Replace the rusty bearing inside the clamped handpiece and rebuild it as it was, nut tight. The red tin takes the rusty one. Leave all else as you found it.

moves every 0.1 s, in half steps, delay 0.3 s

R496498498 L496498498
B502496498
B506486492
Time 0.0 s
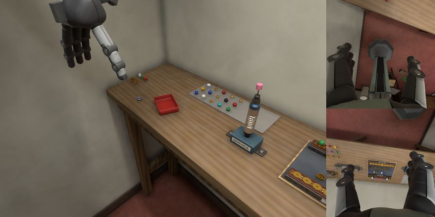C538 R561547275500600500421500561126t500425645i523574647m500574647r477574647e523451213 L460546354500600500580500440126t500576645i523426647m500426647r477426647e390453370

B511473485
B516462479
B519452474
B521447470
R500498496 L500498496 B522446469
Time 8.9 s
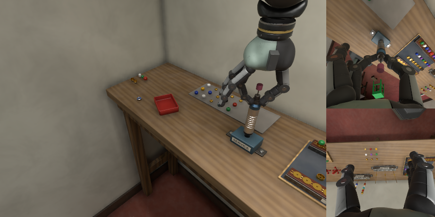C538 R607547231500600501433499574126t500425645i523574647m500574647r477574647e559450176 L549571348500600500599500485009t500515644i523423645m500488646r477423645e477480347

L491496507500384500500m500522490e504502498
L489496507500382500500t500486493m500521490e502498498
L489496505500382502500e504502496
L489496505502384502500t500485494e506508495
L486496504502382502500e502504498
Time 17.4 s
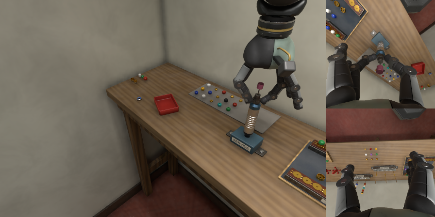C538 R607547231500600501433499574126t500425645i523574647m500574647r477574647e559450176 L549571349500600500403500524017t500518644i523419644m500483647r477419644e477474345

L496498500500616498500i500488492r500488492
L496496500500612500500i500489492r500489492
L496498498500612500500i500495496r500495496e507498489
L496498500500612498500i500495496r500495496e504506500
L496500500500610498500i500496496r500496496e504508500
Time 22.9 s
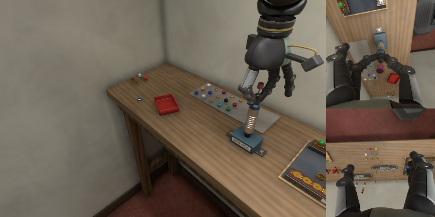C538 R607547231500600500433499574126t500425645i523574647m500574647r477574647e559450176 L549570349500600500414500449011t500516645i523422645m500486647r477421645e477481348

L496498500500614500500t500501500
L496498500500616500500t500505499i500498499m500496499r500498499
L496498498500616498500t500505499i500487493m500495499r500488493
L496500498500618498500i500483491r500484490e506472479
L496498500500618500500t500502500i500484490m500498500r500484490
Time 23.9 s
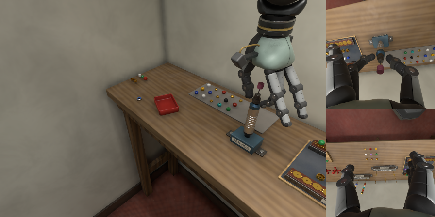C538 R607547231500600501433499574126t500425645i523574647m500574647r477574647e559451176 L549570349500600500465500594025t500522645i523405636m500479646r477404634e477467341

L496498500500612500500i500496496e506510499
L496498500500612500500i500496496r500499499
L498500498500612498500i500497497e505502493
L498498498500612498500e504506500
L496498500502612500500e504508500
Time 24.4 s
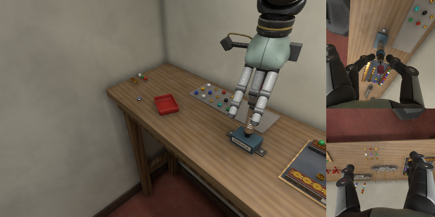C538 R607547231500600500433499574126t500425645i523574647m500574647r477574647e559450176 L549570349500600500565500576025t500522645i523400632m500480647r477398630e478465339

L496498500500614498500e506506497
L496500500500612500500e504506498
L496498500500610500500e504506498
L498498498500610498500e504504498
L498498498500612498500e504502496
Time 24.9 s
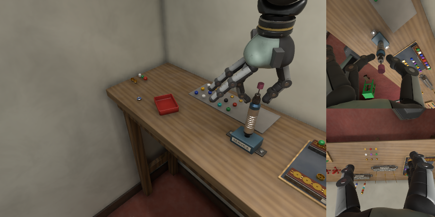C538 R607547231500600500433499574126t500425645i523574647m500574647r477574647e559450176 L549570349500600500598500480025t500522645i523398629m500480647r477398629e478465339

L496498500500612500500e506506495
L496498500500610500500
L496498500500614498500t500496500m500504500
L496496500502616498500t500495500m500505500e506484479
L496498498500586500500t500495500m500505500
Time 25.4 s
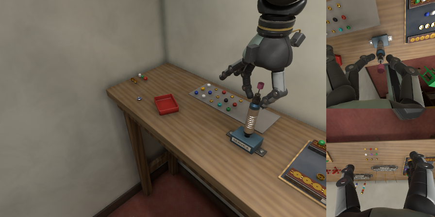C538 R607547231500600501433499574126t500425645i523574647m500574647r477574647e559451176 L549570349500600500531500405025t500522645i523398629m500480647r477398629e478465339

L496498500500538500500t500495500m500505500
Lt500495500m500505500
Lt500495500m500500499
Lt500497499i500501501m500505498r500501501
L498500500500468500500t500494497i500504504m500510496r500504504
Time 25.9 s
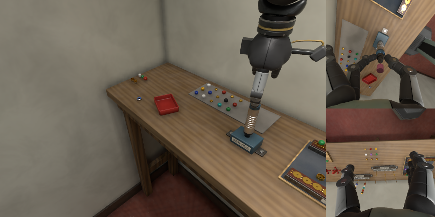C538 R607547231500600501433499574126t500425645i523574647m500574647r477574647e559451176 L549570349500600500452500412016t500518645i523398629m500484647r477398629e479461335

L498500500500420500500t500491496i500506505m500516494r500506505e500528522
L498498500500392500500i500506505m500514494r500506505e496548539
L498498500500384500500t500491496i500506505m500514494r500506505e498558538
L498498500500384500500i500506505r500506505
L498496500500384500500i500507505m500513495r500507505
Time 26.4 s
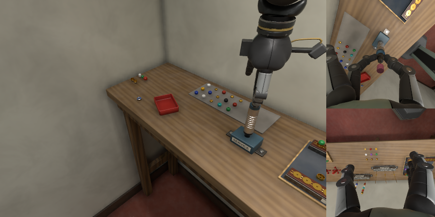C538 R607547231500600501433499574126t500425645i523574647m500574647r477574647e559450176 L549570349500600500477500403012t500516645i523400632m500486646r477400632e478463337

L498496500500384500500
L498498500500386500500
L498498500500388500500i500504502m500514495r500504503e504524504
L498496500500386500500i500505503r500505503
L498496500500386500500
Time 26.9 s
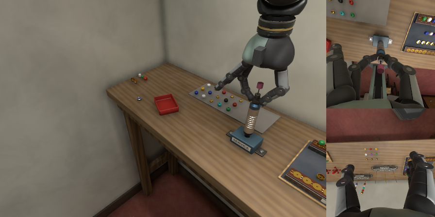C538 R607547231500600501433499574126t500425645i523574647m500574647r477574647e559451176 L549570349500600500577500436011t500516645i523410639m500486646r477410639e477474345

L496498500500386500500i500505503r500501500e506518499
L496498500500386500500r500501500e504508498
L496496500500388500500i500502501r500502501e504502496
L496498500500388500500r500504502e507504493
L496498500500388500500e504502496
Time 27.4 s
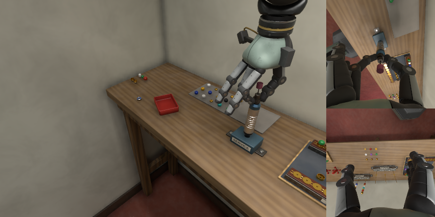C538 R607547231500600501433499574126t500425645i523574647m500574647r477574647e559450176 L549570349500600500593500537011t500515644i523416642m500486646r477415642e477480347

L496498500500388500500e504502496
L496496500500388500500i500501500r500503501e505500493
L496496500500388500500e505500493
L496498498500388500500e504502496
L496498498500388500500i500503501r500502501e506506495
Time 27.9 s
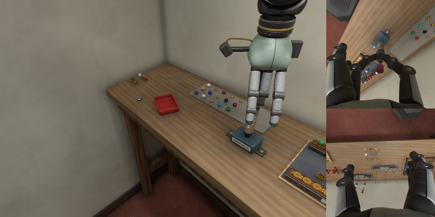C538 R607547231500600501433499574126t500425645i523574647m500574647r477574647e559451176 L549570349500600500512500599011t500515644i523418644m500486646r477418644e477480347

L496496500500388500500e506506495
L498496500500388500500e505502493
L498498498500388500500e505502493
L496498498500388500500e504502496
L496498500500388500500e504502496
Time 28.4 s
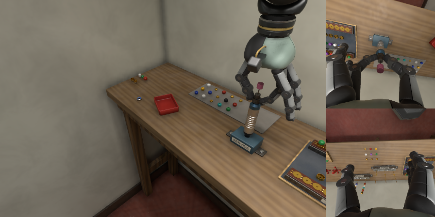C538 R607547231500600500433499574126t500425645i523574647m500574647r477574647e559450176 L549570349500600500420500560011t500515644i523421644m500486647r477422645e477480347

L496496500500390500500t500491497m500512495e506506495
L496496498500422500500t500496499m500506498e504502496
Lt500500499m500499500
L498496500500526500500t500501500e506482485
L496496500500578500500m500499500
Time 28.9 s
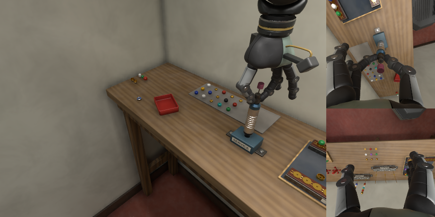C538 R607547231500600500433499574126t500425645i523574647m500574647r477574647e559450176 L549570349500600500408500460011t500516645i523421645m500487646r477422645e477480347

L496496498500608500500t500501500
L496498498500616500500t500501500m500498500
L496496500500616498500t500503499m500497499
L496496500500616498500m500497500e504470481
L496496500500618500500t500502500i500496498m500497500r500495498
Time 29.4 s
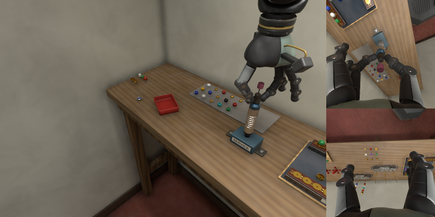C538 R607547231500600501433499574126t500425645i523574647m500574647r477574647e559451176 L549570349500600500400500494016t500518645i523421645m500484647r477423645e477475345

L496496500500618500500i500487493r500486492
L496496500500616500500i500483490r500481489
L496496500500614500500i500484490r500483489
L496496500500614498500i500488492r500488491e505490487
L496496500500612498500i500492494e504500496
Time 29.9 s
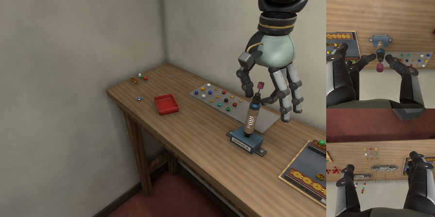C538 R607547231500600500433499574126t500425645i523574647m500574647r477574647e559450176 L549569349500600500450500587022t500521645i523417643m500481647r477418643e477467341

L498496500500610498500i500496496r500496496e504504498
L498496500500610500500i500498498e506506495
L496496498500612500500i500498498e506506497
L496498498500614500500i500496496r500498498e502504498
L496498500500612498500e504502496
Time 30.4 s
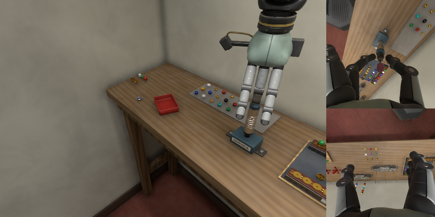C538 R607547231500600500433499574126t500425645i523574647m500574647r477574647e559451176 L549569349500600500543500590022t500521645i523400631m500481647r477401633e477464339

L498496500500612498500e504504498
L496494500502612500500r500498498e506506497
L496496500502612500500e506506497
L498498498500612498500e504502496
L498496498500612500500r500496497e503500494
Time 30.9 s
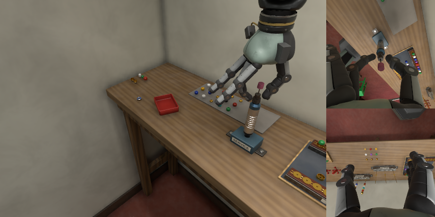C538 R607547231500600501433499574126t500425645i523574647m500574647r477574647e559451176 L549568349500600499600500496022t500521645i523400632m500481647r477403634e477463338

L496496500500612500500e506504495
L496496500500612500500e504504498
L496498500500612500500t500499500i500497497m500501500r500495495
L496496500500616500500t500496500m500505500
L496496498500614500500t500495500
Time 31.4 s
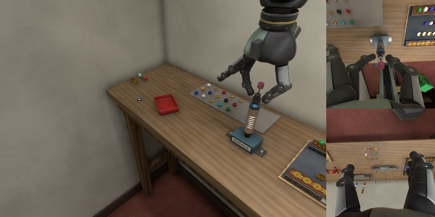C538 R607547231500600501433499574126t500425645i523574647m500574647r477574647e559450176 L549567349500600500545500411022t500521645i523400632m500481647r477403634e478463338

L496496498500576498500m500505500
L496496500500530498500t500495500m500505500
Lt500495500m500505500
Lm500505500
L496500500498496500500t500499500m500502499
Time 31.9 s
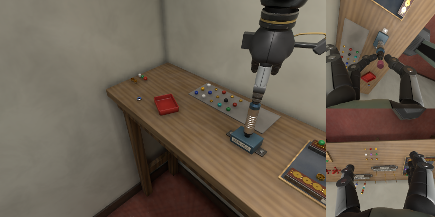C538 R607547231500600500433499574126t500425645i523574647m500574647r477574647e559450176 L549567349500600500455500411015t500518645i523401632m500485647r477402633e478459334

L496500500500458500500t500496498i500498498m500508496r500497497
L496500500500412500500t500492496i500501501m500514493r500501500e502530522
L498498498500388500500t500490495i500504504m500516492r500503503e502548534
L498498500500382500500i500506505m500515493r500504503e504558536
L496498500498384500500i500506505r500504503
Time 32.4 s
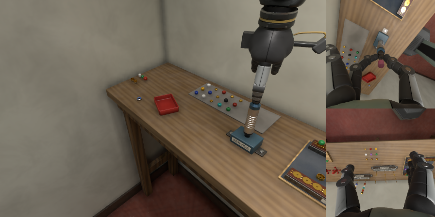C538 R607547231500600501433499574126t500425645i523574647m500574647r477574647e559450176 L549567349500600500461500408009t500515645i523401632m500488647r477402633e478459335

L496496500500384500500i500506504m500515494r500504503
L498496498500384502500r500505503
L498498498500388500500t500490496m500514494r500503502
L498498500500386500500
L498498500500384500500r500503502
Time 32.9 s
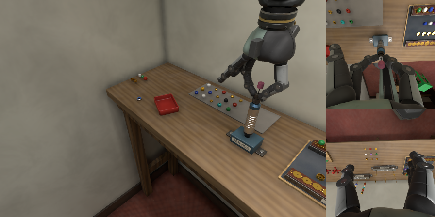C538 R607547231500600500433499574126t500425645i523574647m500574647r477574647e559451176 L549567349500600500564500423006t500514644i523409639m500490646r477408638e477470344

L498498500500382500500r500502501e508522499
L498498500500386500500e506508495
L498498500500386500500e506504495
L498498500500390500500i500496497m500516493r500502501e507502493
L498498500500390500500e505500493
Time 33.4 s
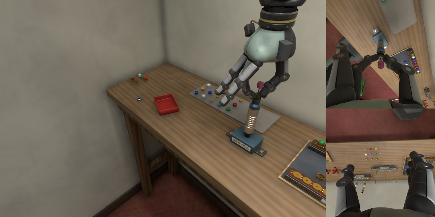C538 R607547231500600501433499574126t500425645i523574647m500574647r477574647e559451176 L549567349500600500598500520006t500513644i523416643m500489646r477413641e477478347

L498498500500390500500t500492497r500503502e505502493
L498498500500388500500e504502496
L496498500500386500500e506502495
L496498500500390500500e506504495
L496498500500388500500r500499499e506504495
